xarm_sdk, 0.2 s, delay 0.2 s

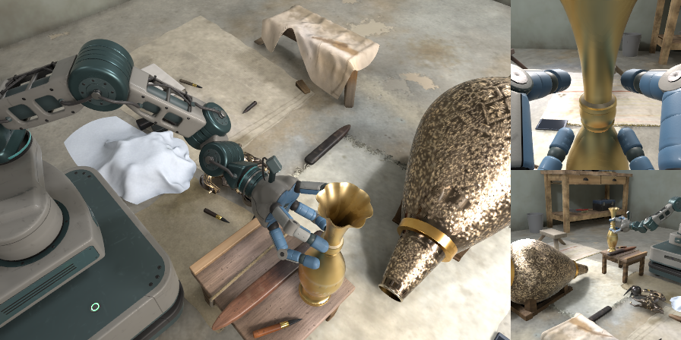R 451 -429 428, 10 -99 -7, -71 -2 -71, 79, tips 0 -48 157, 48 0 157, 0 50 157, -50 0 157. Camera 143 -580 1008, 43 47 -77, 74 -68 0
arm.set_servo_cartesian([451.0, -429.1, 428.4, -95.9, -44.5, -170.0])
arm.set_gripper_position(418)
arm.move_thumb(0.0, -48.1, 157.0)
arm.move_index(48.1, 0.0, 157.2)
arm.move_middle(0.0, 49.8, 157.3)
arm.move_ring(-49.5, 0.0, 157.3)

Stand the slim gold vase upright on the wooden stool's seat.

arm.set_servo_cartesian([449.3, -429.3, 428.4, -95.9, -44.5, -170.0])
arm.set_gripper_position(413)
arm.move_thumb(0.0, -48.6, 157.5)
arm.move_index(48.6, 0.0, 157.2)
arm.move_middle(0.0, 48.2, 157.1)
arm.move_ring(-48.6, 0.0, 157.3)
